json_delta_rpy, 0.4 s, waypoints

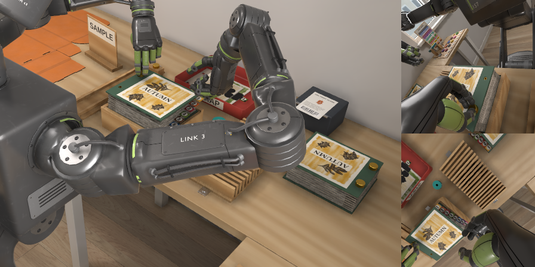R 433 -157 1021, -6 89 -46, 3 -46 -89, 21, tips 15 29 124, 24 64 125, 6 65 125, -10 40 66, -21 39 60. L 507 75 920, 0 -3 -100, 67 74 -2, 5, tips 17 -40 122, 23 -60 125, 6 -60 124, -10 -42 59, -21 -41 53. Base. Camera -381 -716 1632, 66 43 -62, 59 -80 7

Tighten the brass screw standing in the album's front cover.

{"right": {"position": {"x": 0.2, "y": 0.0, "z": 0.3}, "thumb": {"thumb_x": 0.0, "thumb_y": -0.1, "thumb_z": -0.1}, "index": {"index_x": 0.3, "index_y": -0.4, "index_z": -0.6}, "middle": {"middle_x": 0.0, "middle_y": -0.1, "middle_z": 0.0}, "ring": {"ring_x": 0.0, "ring_y": -0.1, "ring_z": -0.7}, "little": {"little_x": 0.3, "little_y": 0.0, "little_z": 0.1}}, "left": {"position": {"x": 0.2, "y": 0.7, "z": -1.9}, "rotation": {"roll": 1.2, "pitch": -0.4, "yaw": 0.5}, "grip": 0.03, "thumb": {"thumb_x": -1.0, "thumb_y": 0.7, "thumb_z": 0.2}, "index": {"index_x": 0.2, "index_y": -0.6, "index_z": -0.5}, "middle": {"middle_x": 0.0, "middle_y": -0.1, "middle_z": -0.9}, "ring": {"ring_x": 0.0, "ring_y": 1.0, "ring_z": 1.9}, "little": {"little_x": 1.0, "little_y": 0.0, "little_z": 1.0}}, "base": {"forward": 0.2, "left": 0.0, "turn_left": 0.0}}
